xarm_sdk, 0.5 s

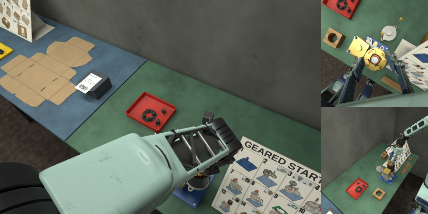R 429 -30 1071, 21 22 -95, 71 -70 0, 63. Base. Camera 163 -159 1719, 45 42 -79, 58 -81 -10
arm.set_servo_cartesian([429.4, -29.8, 1070.8, -179.8, -17.8, 45.2])
arm.set_gripper_position(388)
base.move(0.0, 0.0, 0.0)

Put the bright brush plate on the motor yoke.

arm.set_servo_cartesian([429.4, -29.8, 1061.9, -179.8, -17.8, 45.2])
arm.set_gripper_position(329)
base.move(-0.1, 0.1, 0.0)
